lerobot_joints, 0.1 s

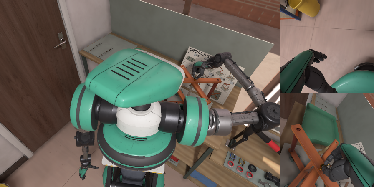R joints 114 84 -102 114 100 -66 -6, 434 -301 1146, -6 -5 -100, 80 59 -7, 0, tips 15 39 123, 16 57 125, 7 44 68, -9 40 60, -21 40 54. L joints -4 9 19 11 2 -17 91, -5 332 445, 5 -47 -88, 40 -80 45, 96, tips 15 12 123, 21 -106 124, 4 -106 125, -13 -107 122, -28 -104 102. Torso joints 355. Base. Camera -362 -20 1829, 66 4 -75, 13 -99 6
{"right_j1.pos": 114.0, "right_j2.pos": 83.8, "right_j3.pos": -101.6, "right_j4.pos": 114.5, "right_j5.pos": 99.8, "right_j6.pos": -65.9, "right_j7.pos": -6.2, "right_grip.pos": 0, "right_thumb_x.pos": 14.9, "right_thumb_y.pos": 38.9, "right_thumb_z.pos": 122.8, "right_index_x.pos": 16.0, "right_index_y.pos": 57.5, "right_index_z.pos": 124.5, "right_middle_x.pos": 6.5, "right_middle_y.pos": 43.9, "right_middle_z.pos": 68.3, "right_ring_x.pos": -9.5, "right_ring_y.pos": 39.8, "right_ring_z.pos": 60.1, "right_little_x.pos": -20.8, "right_little_y.pos": 39.5, "right_little_z.pos": 54.3, "left_j1.pos": -4.3, "left_j2.pos": 8.7, "left_j3.pos": 18.7, "left_j4.pos": 10.9, "left_j5.pos": 2.3, "left_j6.pos": -16.9, "left_j7.pos": 90.5, "left_grip.pos": 100, "left_thumb_x.pos": 15.1, "left_thumb_y.pos": 12.0, "left_thumb_z.pos": 123.1, "left_index_x.pos": 21.1, "left_index_y.pos": -105.7, "left_index_z.pos": 124.2, "left_middle_x.pos": 4.0, "left_middle_y.pos": -106.2, "left_middle_z.pos": 125.3, "left_ring_x.pos": -12.5, "left_ring_y.pos": -106.9, "left_ring_z.pos": 121.5, "left_little_x.pos": -28.1, "left_little_y.pos": -104.4, "left_little_z.pos": 102.2, "t1.pos": 355.0, "forward.pos": 0.0, "left.pos": 0.0, "turn_left.pos": 0.0}

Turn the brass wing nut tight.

{"right_j1.pos": 113.8, "right_j2.pos": 84.2, "right_j3.pos": -101.3, "right_j4.pos": 116.2, "right_j5.pos": 95.0, "right_j6.pos": -66.1, "right_j7.pos": 3.6, "right_grip.pos": 0, "right_thumb_x.pos": 15.5, "right_thumb_y.pos": 38.5, "right_thumb_z.pos": 122.7, "right_index_x.pos": 16.1, "right_index_y.pos": 56.3, "right_index_z.pos": 124.0, "right_middle_x.pos": 6.5, "right_middle_y.pos": 43.8, "right_middle_z.pos": 66.1, "right_ring_x.pos": -9.5, "right_ring_y.pos": 39.9, "right_ring_z.pos": 58.6, "right_little_x.pos": -20.7, "right_little_y.pos": 39.5, "right_little_z.pos": 53.6, "left_j1.pos": -4.3, "left_j2.pos": 8.7, "left_j3.pos": 18.7, "left_j4.pos": 10.9, "left_j5.pos": 2.2, "left_j6.pos": -16.9, "left_j7.pos": 90.7, "left_grip.pos": 100, "left_thumb_x.pos": 15.0, "left_thumb_y.pos": 12.0, "left_thumb_z.pos": 123.1, "left_index_x.pos": 21.1, "left_index_y.pos": -105.6, "left_index_z.pos": 124.2, "left_middle_x.pos": 4.0, "left_middle_y.pos": -106.2, "left_middle_z.pos": 125.3, "left_ring_x.pos": -12.6, "left_ring_y.pos": -106.9, "left_ring_z.pos": 121.5, "left_little_x.pos": -28.2, "left_little_y.pos": -104.4, "left_little_z.pos": 102.2, "t1.pos": 355.0, "forward.pos": 0.0, "left.pos": 0.0, "turn_left.pos": 0.0}
